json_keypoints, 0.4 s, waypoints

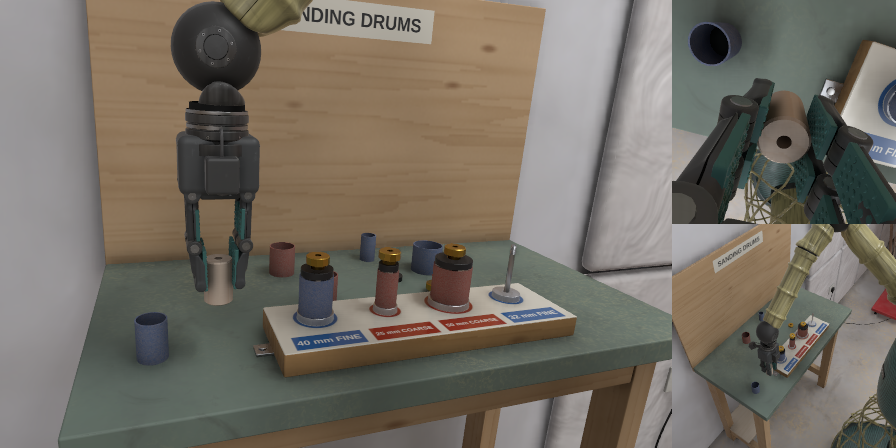R 658 -20 979, 0 0 -100, -40 -91 0, 27. Camera 198 245 1180, 69 -67 -27, -68 -73 5
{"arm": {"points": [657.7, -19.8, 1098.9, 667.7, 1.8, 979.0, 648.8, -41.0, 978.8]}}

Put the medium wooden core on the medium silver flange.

{"arm": {"points": [636.8, -85.7, 1149.7, 644.3, -68.8, 1029.7, 629.4, -102.7, 1029.7]}}
